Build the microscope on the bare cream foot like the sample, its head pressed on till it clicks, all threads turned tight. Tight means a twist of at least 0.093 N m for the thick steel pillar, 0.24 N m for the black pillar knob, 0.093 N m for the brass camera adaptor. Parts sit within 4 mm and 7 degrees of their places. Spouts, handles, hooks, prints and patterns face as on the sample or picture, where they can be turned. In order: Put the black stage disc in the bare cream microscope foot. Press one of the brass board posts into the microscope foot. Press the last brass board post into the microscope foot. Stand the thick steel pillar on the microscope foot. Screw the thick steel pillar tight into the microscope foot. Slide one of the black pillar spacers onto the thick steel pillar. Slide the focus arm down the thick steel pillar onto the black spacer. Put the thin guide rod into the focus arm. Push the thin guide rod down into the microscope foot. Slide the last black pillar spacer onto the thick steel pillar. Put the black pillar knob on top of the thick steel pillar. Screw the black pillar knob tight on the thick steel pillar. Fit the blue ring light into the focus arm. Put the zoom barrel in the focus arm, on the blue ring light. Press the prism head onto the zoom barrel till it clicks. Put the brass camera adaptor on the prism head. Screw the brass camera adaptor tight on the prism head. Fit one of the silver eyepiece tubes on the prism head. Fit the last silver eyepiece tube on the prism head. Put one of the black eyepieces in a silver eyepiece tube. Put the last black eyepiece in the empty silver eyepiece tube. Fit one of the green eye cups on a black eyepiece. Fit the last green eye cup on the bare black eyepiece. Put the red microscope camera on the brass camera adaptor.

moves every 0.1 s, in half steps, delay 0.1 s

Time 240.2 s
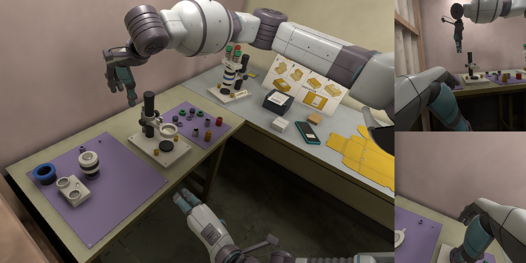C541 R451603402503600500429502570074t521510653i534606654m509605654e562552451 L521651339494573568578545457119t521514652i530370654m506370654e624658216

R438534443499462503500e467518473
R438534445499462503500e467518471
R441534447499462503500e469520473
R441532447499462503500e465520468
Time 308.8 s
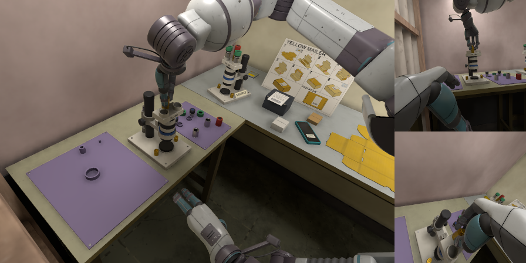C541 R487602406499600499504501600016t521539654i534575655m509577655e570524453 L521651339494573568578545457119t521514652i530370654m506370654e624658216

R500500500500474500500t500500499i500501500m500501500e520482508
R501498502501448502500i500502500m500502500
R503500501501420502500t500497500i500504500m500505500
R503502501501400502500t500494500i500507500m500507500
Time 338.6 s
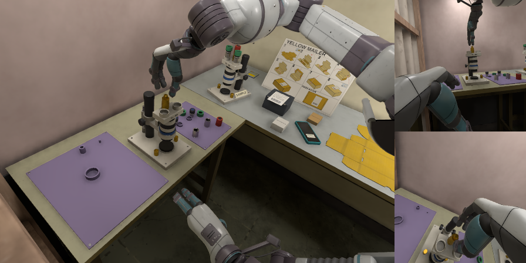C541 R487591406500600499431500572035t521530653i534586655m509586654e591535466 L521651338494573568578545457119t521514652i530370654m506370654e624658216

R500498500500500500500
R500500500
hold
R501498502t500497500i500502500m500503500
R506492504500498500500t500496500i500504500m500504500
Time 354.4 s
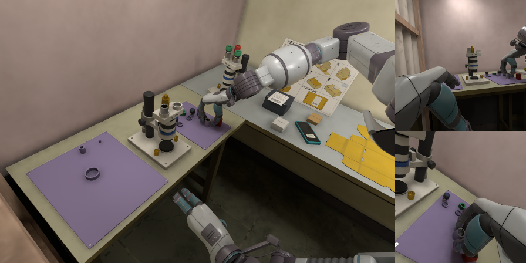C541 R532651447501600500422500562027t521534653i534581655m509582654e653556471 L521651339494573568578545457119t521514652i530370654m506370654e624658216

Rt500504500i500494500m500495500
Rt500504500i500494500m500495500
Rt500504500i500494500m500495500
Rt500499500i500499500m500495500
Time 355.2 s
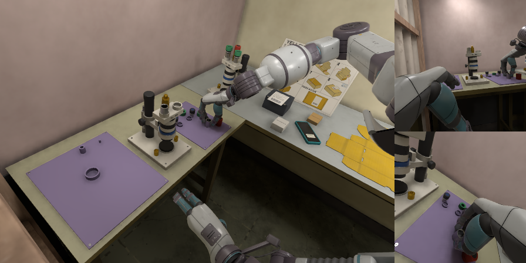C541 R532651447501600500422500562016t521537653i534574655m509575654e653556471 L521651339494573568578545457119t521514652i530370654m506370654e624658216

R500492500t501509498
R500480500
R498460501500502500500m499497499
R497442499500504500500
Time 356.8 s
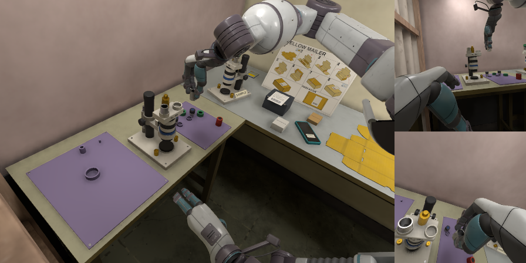C541 R506599419500600500451500587016t521538653i534574655m509575654e607540471 L521651339494573568578545457119t521514652i530370654m506370654e624657216

R452470441499508498500
R461484450e427484475
R474500467e450490479
R486512484
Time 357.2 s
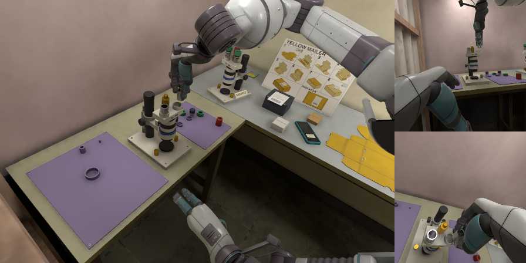C541 R497596409501600500455501589016t521538653i534574655m509575654e591537466 L521652338494573568578545457119t521514652i530370654m506370654e624658216

R495514498
R500512500
hold
hold
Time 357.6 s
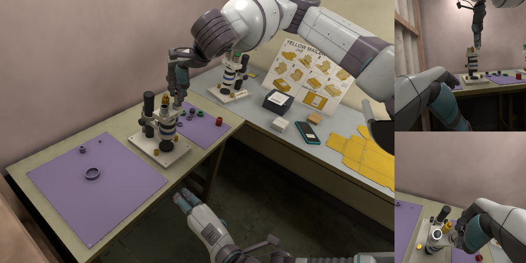C541 R497598408501600500454501589016t521538653i534574655m509575654e590538466 L521651339494573568578545457119t521514652i530370654m506370654e624658216

hold
R500506500499502503500
R501512502
R501512502
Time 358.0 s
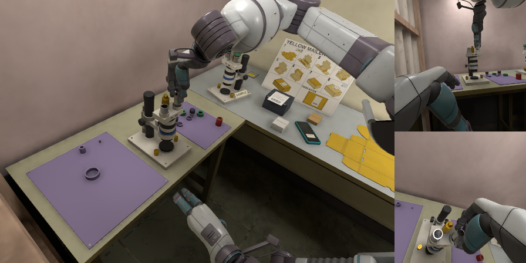C541 R497599408500600499455501589016t521538653i534574655m509575654e590539466 L521651339494573568578545457119t521514652i530370654m506370654e624658216

R500510500
R500510500
R500510500
hold
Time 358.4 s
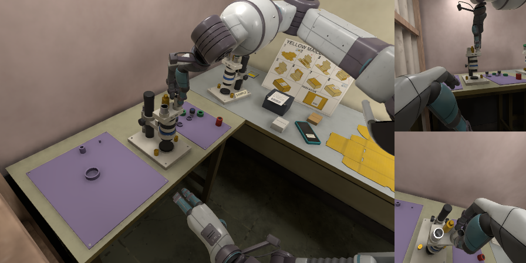C541 R497600408500600499455500589015t521539653i534574655m509575654e590540466 L521651339494573568578545457119t521514652i530370654m506370654e624658216

hold
hold
R500510500t502517495i499489496m499493497
R500516500t502520494i498487495m499491496
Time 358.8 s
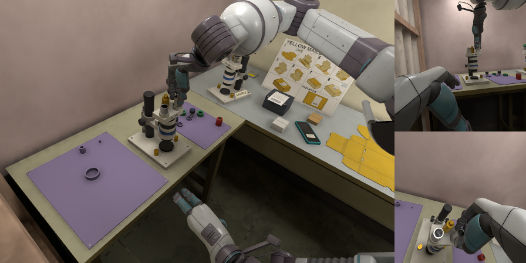C541 R497601408500600499455500589015t521539653i534574655m509575654e590540466 L521651339494573568578545457119t521514652i530370654m506370654e624658216

R500518500t502521493i498486495m499490496
R500516500
R500514500
R500512500
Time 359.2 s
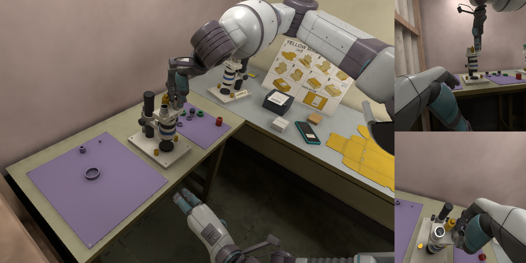C541 R497603408500600499455500589014t520539653i534573655m508574654e590541466 L521651338494573568578545457119t521514652i530370654m506370654e624658216

R500510500
hold
hold
R500504500500502500500t502511497i499494498m500496498
R500500500t501500500i500499500m500499500
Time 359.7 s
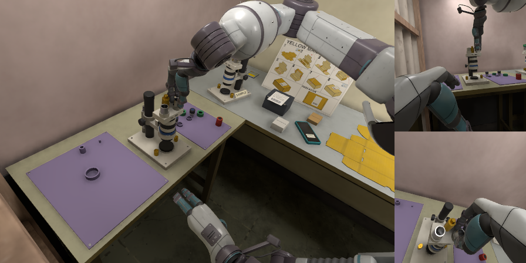C541 R497603408499600500456500590014t520539653i535573655m508574654e590541466 L521651338494573568578545457119t521514652i530370654m506370654e624658216

Rt500499500i500501500m500501500e500492500
R500500500497502499500
Rt500500499i500501500m500501500
R500500500500502500500i500501500m500501500
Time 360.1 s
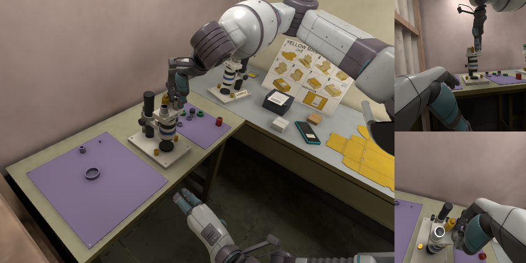C541 R497603408500600499457501590018t520536653i535575655m508576654e590540466 L521651339494573568578545457119t521514652i530370654m506370654e624658216

R498492501t500496500i500505500m500505500
R500482500500498500500t501491500i500513499m500511500
R500470500t501490500i499511499m500509500
R500464500500498500500t501495500i499507500m501505500
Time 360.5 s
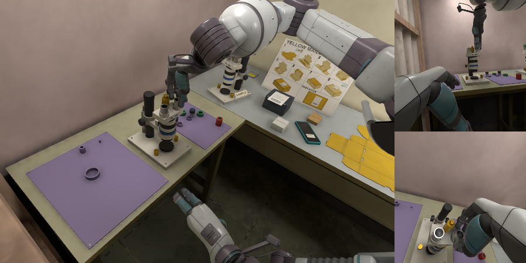C541 R497600408500600499456501590035t521529653i535585654m508585654e590539466 L521651339494573568578545457119t521514652i530370654m506370654e624658216

R500470500t500501500
R500482500
hold
hold
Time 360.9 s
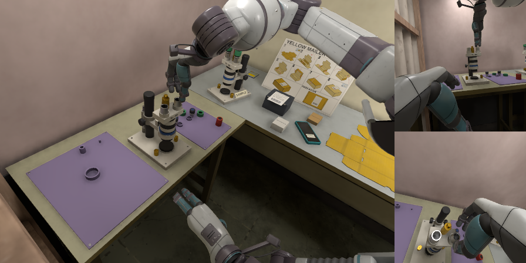C541 R497596408500600499456501590036t521530653i534587655m509586654e590538466 L521651339494573568578545457119t521514652i530370654m506370654e624658216

hold
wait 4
R498490507500496500500t500497501i500503500m500504501
R498478518500492500500
R497480541500488500500m500503500e544492516
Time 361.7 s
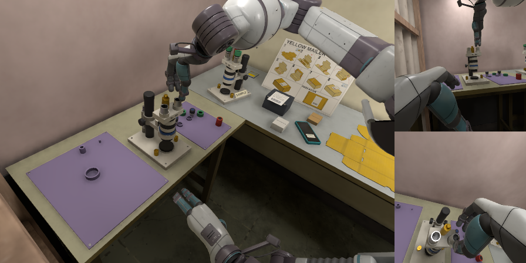C541 R496594410500600499453501588040t521528653i534589655m509588655e592537466 L521651339495573568578545457119t521514652i530370654m506370654e624658216

R497492565500482500500t500499500e562498521
R496508586500472500500e586510527
R494522598500466500500
R495542595501462502500
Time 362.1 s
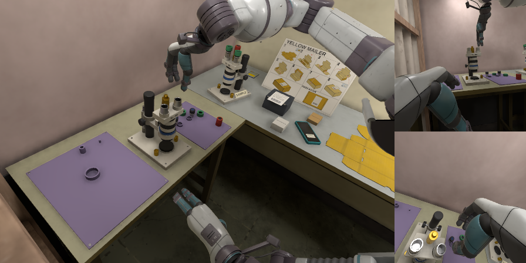C541 R496595426501600499438501579042t521527653i534589655m509589654e608539471 L521651338495573568578545457119t521514652i530370654m506370654e624658216

R495558582501460502500
R497574563501460502500
R497586546501460502500e551530507
R497598533501460502500e540528505
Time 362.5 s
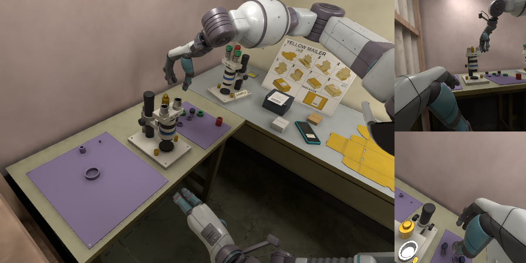C541 R495609440501600500418501558042t521527653i534589655m509589654e622546473 L521651339495573568578545457119t521514652i530370654m506370654e624658216

R498604524501462502500e529532503
R501602515500466500500e520534502
R502596506498472501500e511528500
R500584500499480503500e502522499
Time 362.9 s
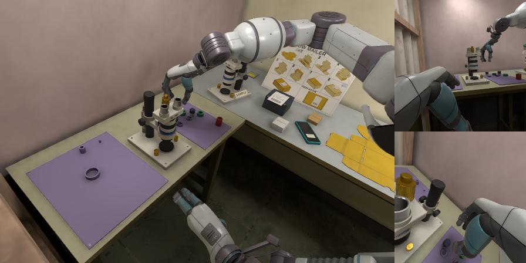C541 R495629443502600500407502536042t521527653i534589655m509589654e626552473 L521651339494573568578545457119t521514652i530370654m506370654e624658216

R501566497501488502500
R501546497
R501532497
R500514500
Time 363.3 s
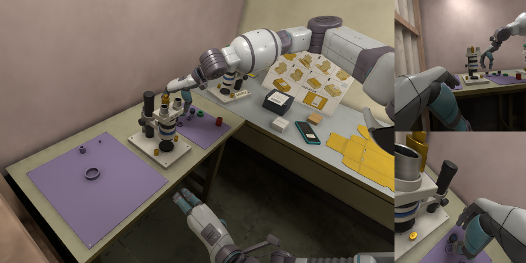C541 R496640443501600500405501531042t521527653i534589655m509589654e625555473 L521651339494573568578545457119t521514652i530370654m506370654e624658216

R500504500
hold
hold
R500514500498500501500
R498528501
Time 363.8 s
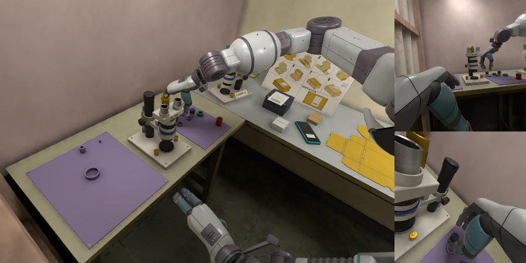C541 R495641443501600500405501531042t521527653i534589655m509589654e625556473 L521651339494573568578545457119t521514652i530370654m506370654e624658216

R498538501
R498536501
R500530500
R500516500
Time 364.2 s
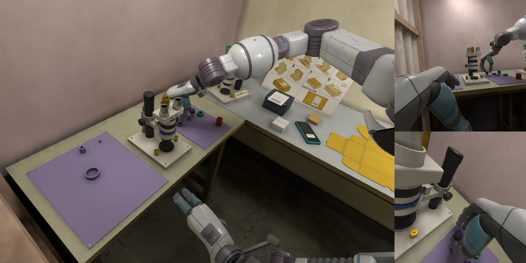C541 R495649443501600499405501531042t521527653i534589655m509589654e624558473 L521651339494573568578545457119t521514652i530370654m506370654e624658216

hold
R500502500
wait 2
Rt500503500i500498500m500499500
Rt500506500i500495500m500495500
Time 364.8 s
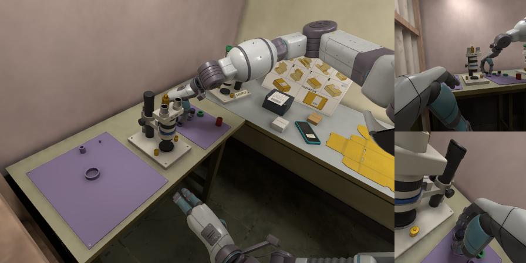C541 R495650443501600500405501531041t521527653i534589655m509589654e623559473 L521651339494573568578545457119t521514652i530370654m506370654e624658216

Ri500495500
Rt500505500i500494500m500495500
Rt500505500i500494500m500495500
Ri500494500m500495500
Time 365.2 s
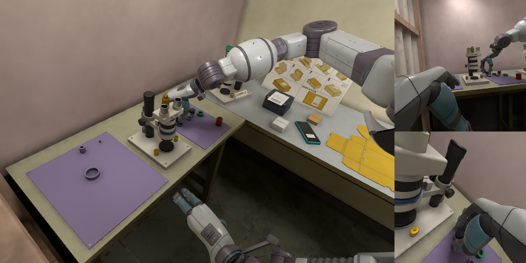C541 R495650443501600500405501531028t521534653i534582655m509583654e623559473 L521651339494573568578545457119t521514652i530370654m506370654e624658216

Rt500504500i500494500m500495500
Rt500505500i500494500m500495500
Rt500505500i500494500m500495500
Rt500500499i500494500m500495500
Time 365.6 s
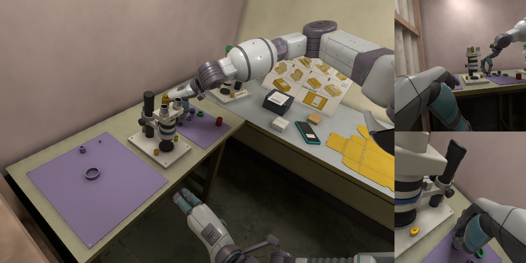C541 R495650443501600500405501531018t521538654i534575655m509577655e623559473 L521651339494573568578545457119t521514652i530370654m506370654e624658216

Rt500504499i499498499m500499499
Rt501509497i499497498m500498498
Rt502515496i499497498m499497498
Ri499495498
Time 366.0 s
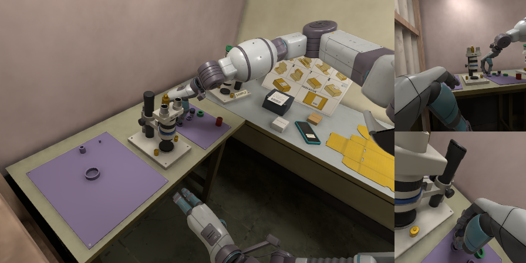C541 R495650443501600500405501531017t521539653i534575655m509577654e623559473 L521651339494573568578545457119t521514652i530370654m506370654e624658216

R500498500t501511497m499495498
R500488500i499494498
R500472500
R500454500e507480502
